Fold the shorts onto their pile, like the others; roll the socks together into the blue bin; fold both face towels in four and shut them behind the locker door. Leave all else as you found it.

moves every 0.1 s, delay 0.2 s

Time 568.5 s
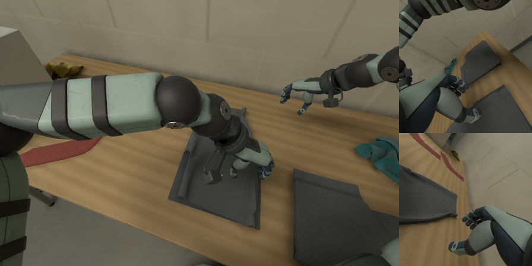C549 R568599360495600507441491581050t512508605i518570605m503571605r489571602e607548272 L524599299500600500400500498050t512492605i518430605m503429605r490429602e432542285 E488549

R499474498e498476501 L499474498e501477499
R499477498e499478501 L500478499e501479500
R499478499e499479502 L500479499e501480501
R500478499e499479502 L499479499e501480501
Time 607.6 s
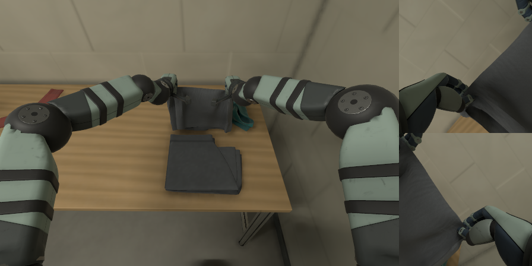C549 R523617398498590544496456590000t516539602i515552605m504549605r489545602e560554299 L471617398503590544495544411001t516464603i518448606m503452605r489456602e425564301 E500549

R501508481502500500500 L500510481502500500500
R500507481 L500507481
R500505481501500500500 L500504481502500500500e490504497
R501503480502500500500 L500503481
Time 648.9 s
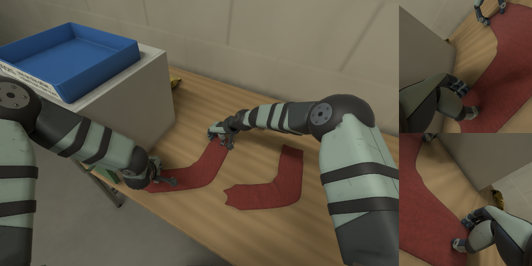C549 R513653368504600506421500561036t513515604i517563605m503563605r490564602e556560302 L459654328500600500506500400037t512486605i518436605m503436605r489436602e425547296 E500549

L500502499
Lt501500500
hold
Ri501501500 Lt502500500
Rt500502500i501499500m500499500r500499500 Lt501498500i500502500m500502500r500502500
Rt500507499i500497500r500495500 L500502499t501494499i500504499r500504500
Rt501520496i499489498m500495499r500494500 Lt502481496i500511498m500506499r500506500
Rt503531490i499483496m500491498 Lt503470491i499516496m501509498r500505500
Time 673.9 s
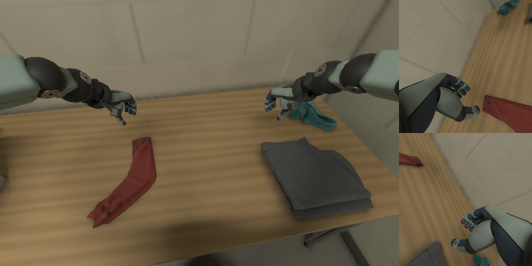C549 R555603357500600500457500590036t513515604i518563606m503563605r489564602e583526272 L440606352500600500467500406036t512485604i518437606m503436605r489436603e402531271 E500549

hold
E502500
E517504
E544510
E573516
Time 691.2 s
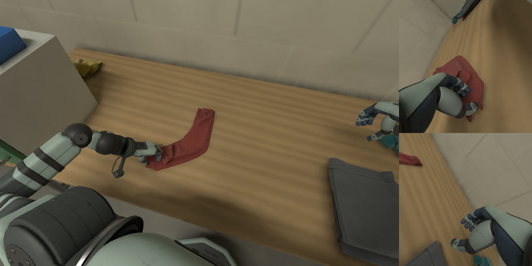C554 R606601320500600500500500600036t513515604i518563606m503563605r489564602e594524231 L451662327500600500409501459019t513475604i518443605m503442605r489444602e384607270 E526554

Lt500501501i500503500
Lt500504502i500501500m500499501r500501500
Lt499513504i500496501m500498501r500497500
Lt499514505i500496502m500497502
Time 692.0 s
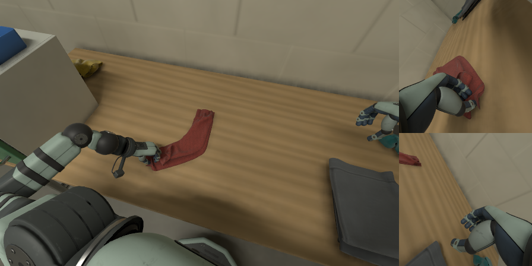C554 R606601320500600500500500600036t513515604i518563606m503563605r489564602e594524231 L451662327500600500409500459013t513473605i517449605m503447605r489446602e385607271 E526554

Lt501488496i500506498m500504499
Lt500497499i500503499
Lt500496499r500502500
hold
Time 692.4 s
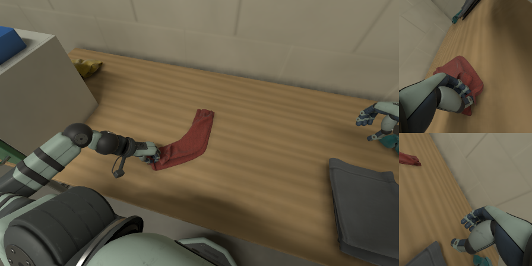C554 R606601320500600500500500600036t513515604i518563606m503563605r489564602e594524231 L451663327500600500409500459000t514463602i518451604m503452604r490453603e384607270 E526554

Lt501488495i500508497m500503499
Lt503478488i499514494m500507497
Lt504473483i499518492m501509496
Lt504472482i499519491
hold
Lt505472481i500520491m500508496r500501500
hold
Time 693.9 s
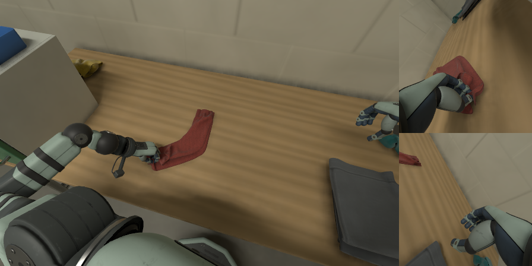C554 R606601320500600500500500600036t513515604i518563606m503563605r489564602e594524231 L451662327500600500409500459000t515462602i519451605m503455603r490457602e385607270 E526554

L500496498499500502500
L502492499499500503500
L503489500499500504500t503471481
L504487500498500504500
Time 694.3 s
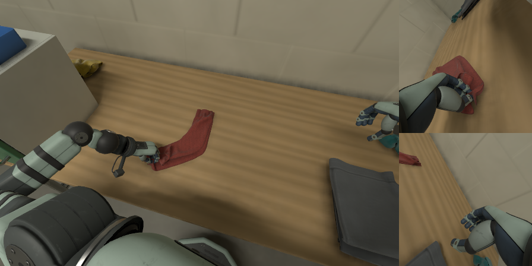C554 R606601320500600500500500600036t513515604i518563606m503563605r489564602e594524231 L451662327498600499409498459000t515462602i519451605m503457603r490457602e384606271 E526554

L505487501497500505500
L507487502496501508500e501464535
L508488503496500510500e504440544
L507490503496500510500e511418546
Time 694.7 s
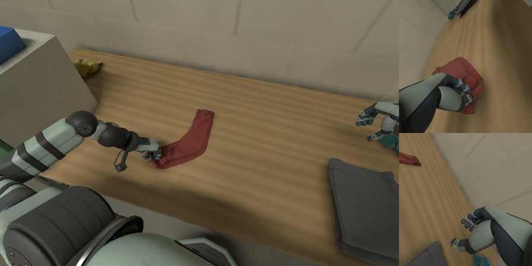C554 R606601320500600500500500600036t513515604i518563606m503563605r489564602e594524231 L453657328491599495409490459000t515462602i519451605m503457603r490457602e384599279 E526554

L506491502496500508500r500501500e523419541
L506492502497499508500e530435534
L510495503496500509500
L512497504495501511500
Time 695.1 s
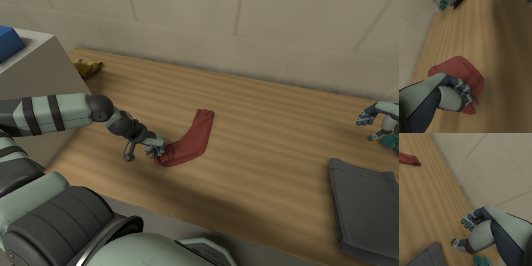C555 R606601320500600500500500600036t513515604i518563606m503563605r489564602e594524231 L455652329477597489412474460000t515462602i519451605m503457603r490457603e389569297 E526554

L514500505495500512500
L515502506495500512500
L514504505494500512500
L512505504494500512500
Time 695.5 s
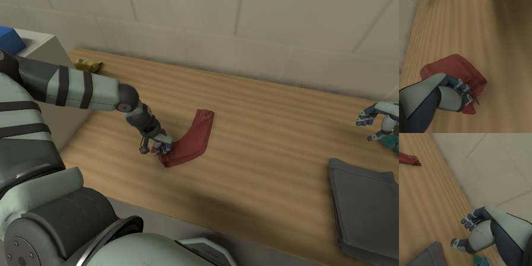C555 R606601320500600500500500600036t513515604i518563606m503563605r489564602e594524231 L460652331461590483418457463000t515462602i519451605m503457603r490458602e408552311 E526554

L510506503495500511500
L508507502497500509500
L505507502498500507500
L503505501498500505500
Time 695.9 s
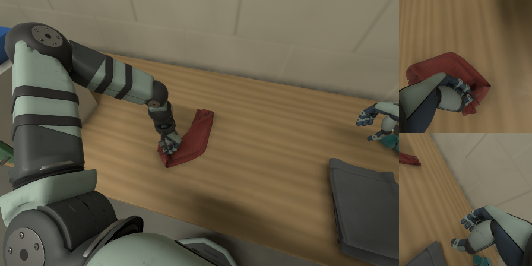C555 R605601319500600500500500600036t513515604i518563606m503563605r489564602e594524230 L464654333446580475427441467000t515462602i519451605m504457603r490458602e428548320 E526554

L501503500
hold
hold
hold
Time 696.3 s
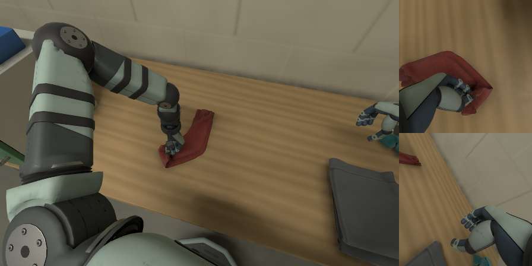C555 R605601319500600500500500600036t513515604i518563606m503563605r489564602e594524230 L466656333441576474430435468000t515462602i519451605m504457603r490458602e436549323 E526554

L501499500
L503500500499500501500
L504501501499500503500
L505501502499500503500
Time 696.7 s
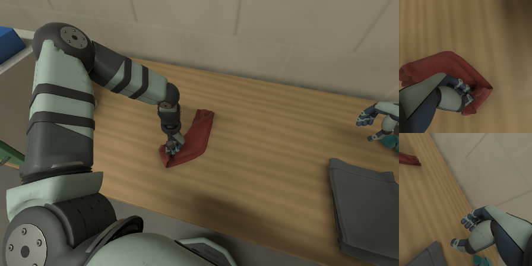C555 R606601319500600500500500600036t513515604i518563606m503563605r489564602e594524230 L466656333441576474430436468000t515462602i519451605m504457603r490458602e437549323 E526554

L506502502499500503500
L506503501498500503500
L505504502499500502500
L504505501499500502500
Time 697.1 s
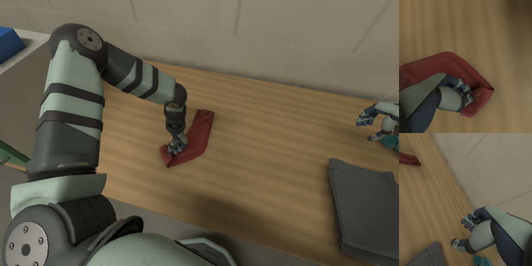C555 R605601319500600500500500600036t513515604i518563606m503563605r489564602e594524230 L468657334438573472434432470000t515462602i519451605m504457603r490458602e442550324 E526554

L502504500
L501503500500501501500
hold
hold
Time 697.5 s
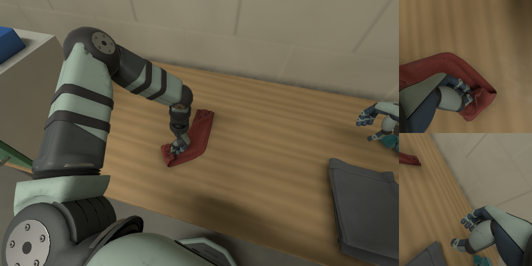C555 R605601319500600500500500600036t513515604i518563606m503563605r489564602e594524230 L470659335436571471435429471000t515462602i519451605m504457603r490458602e446552325 E526554

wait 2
Lt503473484i497519492r500499500
Lt500485493i498513496m500502499r500498500
Lt499502501i498503500m500496502r500494500
Lt498509502i499499500m500494502r500493500
L500499500t498510502i498499500m500494502
Lt498509501m500495501
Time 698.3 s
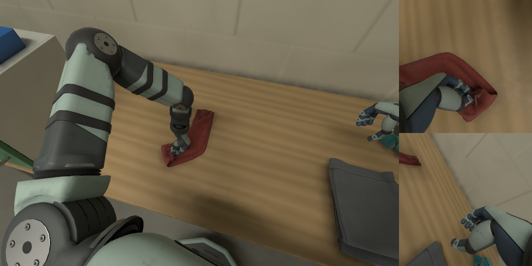C555 R605601319500600500500500600036t513515604i518563606m503563605r489564602e594524230 L470659335435571471435429471000t514463603i519452606m503455604r490454602e447552325 E526554

Lt499504500m500498500r500499500
Lt499500500m500499500
Lt500501500i500497500m500496500r500497500
L500499499
L501498499501500499500t501503500i501496500m500494501r500496500
L503496500501500497500t501503500i501496500m500494501r500497500
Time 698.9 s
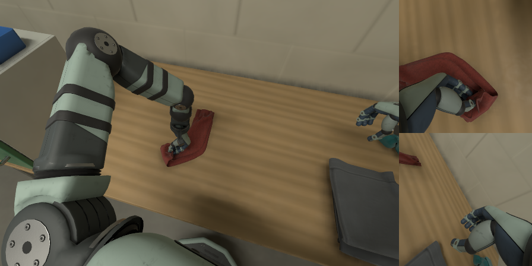C555 R605601319500600500500500600036t513515604i518563606m503563605r489564602e594524230 L470659335435571471435429471009t512472604i517451605m503450605r490450602e447552325 E526554

L505491501502500494500t500503500m500494501r500497500
L507485503504500492500t500503500i500497500m500495500r500497500
L507482503505500490500t500503500i500497500m500498500r500497500
L505484502505499489500m500501500
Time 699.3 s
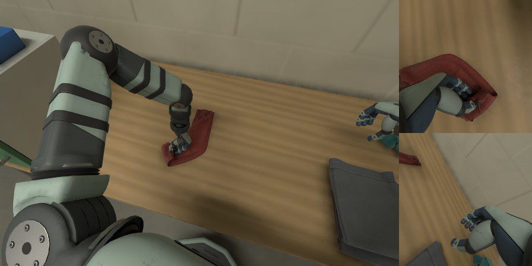C555 R605601319500600500500500600036t513515604i518563606m503563605r489564602e594524230 L471657336439574473432433470018t513475604i518446605m503444606r490446602e445551324 E526554

L501487500505500488500t500502500i500498500m500501500r500498500
L498489499506500487500t500502500
L496491498506500486500t500502500i500498500m500499500r500498500
L494492497506500486500r500499500e455508486
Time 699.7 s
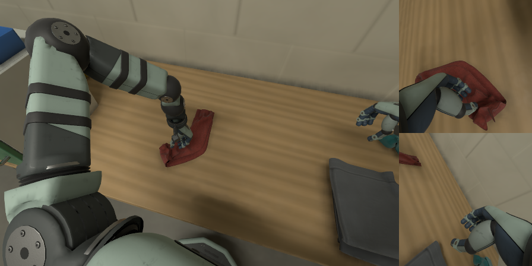C555 R605601319500600500500500600036t513515604i518563606m503563605r489564602e594524230 L474651337452585478423447465022t513478604i518443605m503443606r490443602e434547321 E526554

L492492496507500486500t500502500m500498500r500499500
L491492495507500486500r500499500
L490493495506500485500t500502500i500499500r500498500
L488494494506500485500r500499500
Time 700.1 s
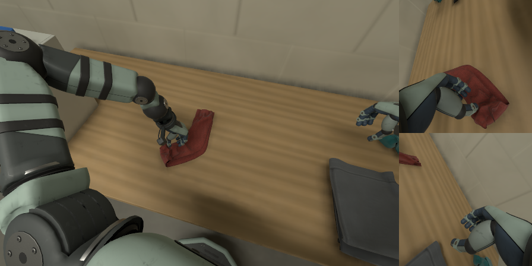C555 R605601319500600500500500600036t513515604i518563606m503563605r489564602e594524230 L473648337471595487414468461025t512479604i518441605m503441606r490441602e415550315 E526554

L487495494506500487500t500502500i500498500m500499500r500498500
L487496493506500488500r500499500
L488497493505500489500m500499500e465570457
L488498492505500489500m500499500r500499500e478578454
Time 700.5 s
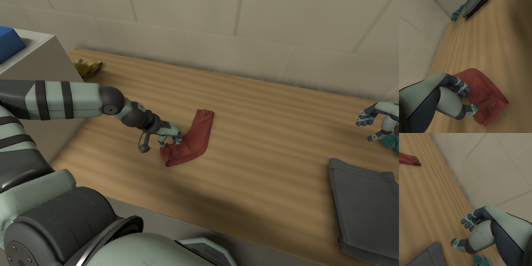C555 R606601320500600500500500600036t513515604i518563606m503563605r489564602e594524230 L469646335492600496409491459028t512481604i518440605m503440606r490440602e394563302 E526554

L486499491505500489500t500501500i500499500m500499500e488564453
L486499491504500491500
L489499493503500493500
L494499496
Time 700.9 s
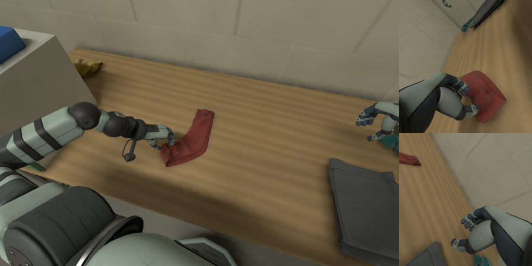C555 R606601320500600500500500600036t513515604i518563606m503563605r489564602e594524231 L464645333509599505409510459031t512482604i518439605m503439606r489438602e383593282 E526554

hold
L500500500
hold
Lt501501500i500499500m500498500r500499500
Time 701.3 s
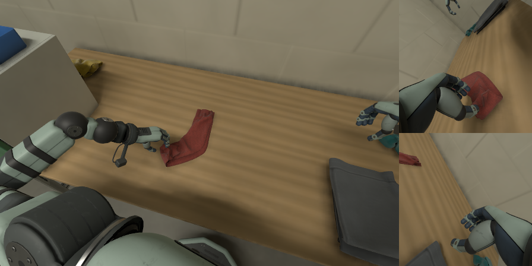C554 R606601320500600500500500600036t513515604i518563606m503563605r489564602e594524231 L461644331516599507410517460032t512483604i518438605m503439606r489438602e383600274 E526554

L502502499
L504507499
L507512500500501501500t500503500i500498500m500498500r500497500
L509516501499501502500t500502500i500499500m500499500r500499500
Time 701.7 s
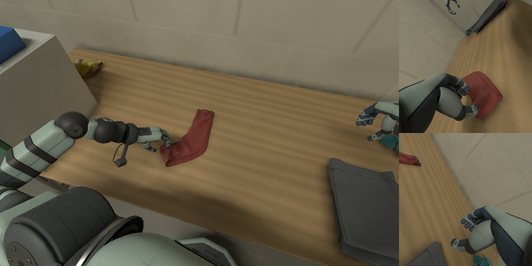C554 R606601320500600500500500600036t513515604i518563606m503563605r489564602e594524231 L461645331516599507410517460033t513483604i518438605m503437606r489437602e383600274 E526554

L507516501499501502500t500504500i500496500m500497500r500496500
L504515500
L502514499500500501500e503503504
L500513499
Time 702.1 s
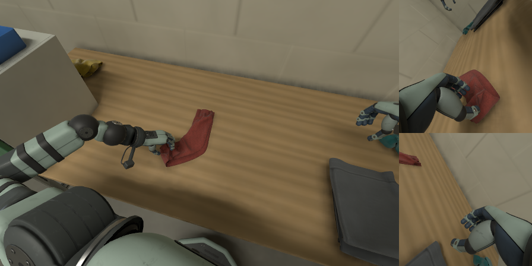C555 R606601320500600500500500600036t513515604i518563606m503563605r489564602e594524231 L464652332513599506409514461037t513485604i518436605m503436606r489435602e383597279 E526554

L500512499
L500511498
L500509499
L500507499
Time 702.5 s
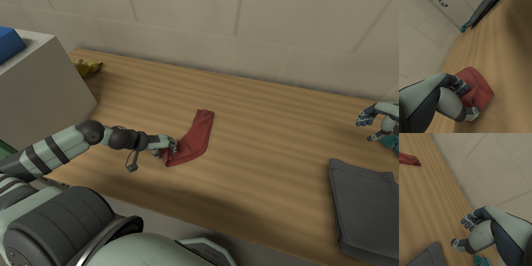C554 R606601320500600500500500600036t513515604i518563606m503563605r489564602e594524231 L465658332512599505409514461041t513488604i518433605m503434606r489433602e384599280 E526554

L500506499
L500504499
L500502499
hold
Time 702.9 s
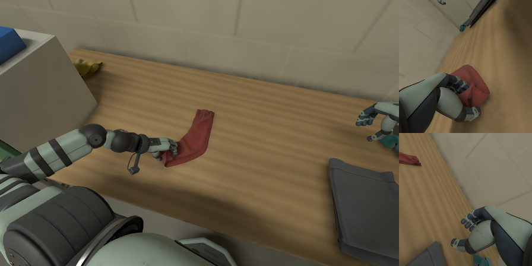C554 R606601320500600500500500600036t513515604i518563606m503563605r489564602e594524231 L465662332513599506409514461042t513488604i518433605m503434606r489433602e385600280 E526554

hold
Lm500499499
Lt500498500i499501500m500501499r500503500
Lt500493500i499503500m500503500r500506500
L499503498t501484498i499508499m500505500r500506500
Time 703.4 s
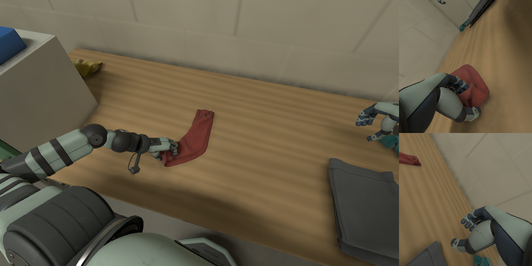C554 R606601320500600500500500600036t513515604i518563606m503563605r489564602e594524231 L465662333512599506409513461042t513488604i518433605m503434605r489433602e385600280 E526554

Lt502471493i500515497m500508498
Lt504463486i500521495m500512497r500504500
Lt499509502i500497501m500499501r500498500
Lt498524505i500491502
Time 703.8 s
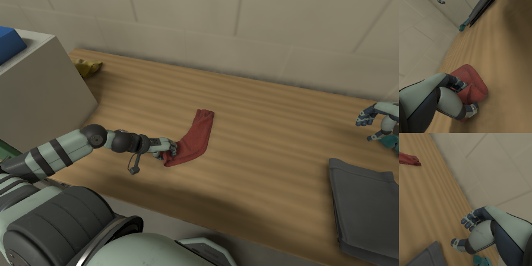C554 R606601320500600500500500600036t513515604i518563606m503563605r489564602e594524231 L465662332512599506409513461023t513475603i517440605m503438605r489439602e385600280 E526554

Lt498530506i500489502m500492502r500497500
Lt499514502i500491502m500494502
Li500494501
Lt500499500i500500499m500499500r500503500
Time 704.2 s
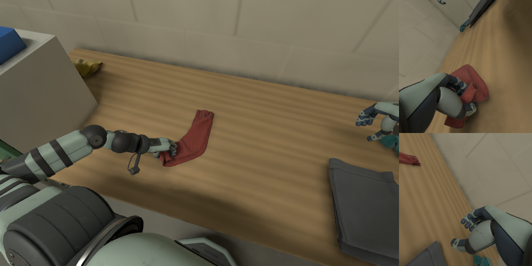C554 R606601320500600500500500600036t513515604i518563606m503563605r489564602e594524231 L465662332513599506409514461029t513480604i517439605m503438605r489437602e385601280 E526554

Lt501493499i500506499m500503499r500505500
Lt501484497i500511498m500506498
Lt503472491i500517496m500509497
Lt504466484i499521493m500511496r500502500
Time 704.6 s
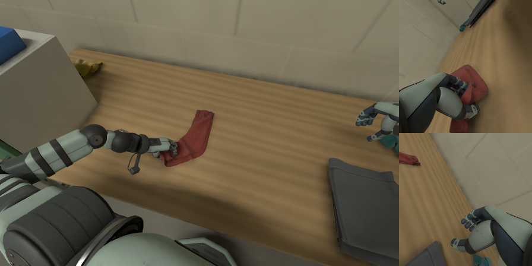C554 R606601320500600500500500600036t513515604i518563606m503563605r489564602e594524231 L465662332512599506409514461034t512482604i517436605m503436606r489440602e385600280 E526554

Lt503476489i499517495m500509498r500503500
Lt498521506i500494502m500498503r500499500
Lt499526507i501494503m500496504
Lt499528506i501493503
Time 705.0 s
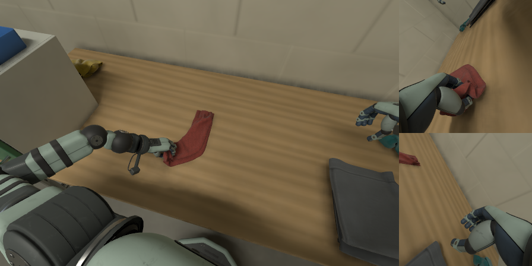C555 R606601320500600500500500600036t513515604i518563606m503563605r489564602e594524231 L465663332513599506409514461002t514461599i517447603m503445603r489443602e385601279 E526554

Lt500512502i501494502m500496502
Lt500505501i501499501m501499501r500502500
Lt500502500m501501500
Lt500498500i500505499r500504500
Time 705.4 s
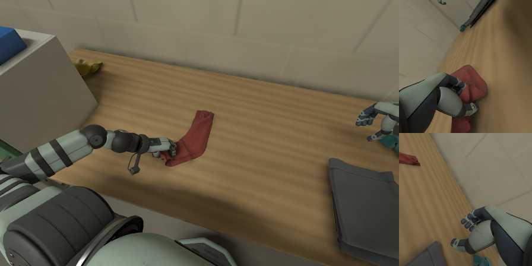C554 R606601320500600500500500600036t513515604i518563606m503563605r489564602e594524231 L465662333513599506409514461027t513481605i518440606m503442606r489442602e385601280 E526554

L499504498t500490498i499509498m500504499r500506500
Lt501481495i499513496m500506498r500506500
Lt503470489i499517494m500509497
Lt504467483i499520491m500511496r500503500
